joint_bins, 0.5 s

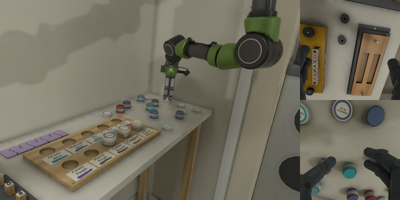R joints 20 -15 107 -25 -63 -134, 386 -366 87, 1 5 -100, -50 87 4, 47, tips 0 -33 145, 12 31 147, -12 31 146. L joints 47 42 33 -28 -110 -47, 409 640 118, -7 -8 -99, -100 -5 7, 126, tips 0 75 145, 12 -74 147, -12 -74 147. Torso joints 788. Base. Camera -63 523 378, 49 -81 -31, -84 -54 8

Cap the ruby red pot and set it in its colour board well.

206 121 133 165 153 55 95 128 128 128 128 128 128 128 128 128 128 128 128 128 128 128 255 128 128 128 128 128 128 128 128 128 128 128 128 128
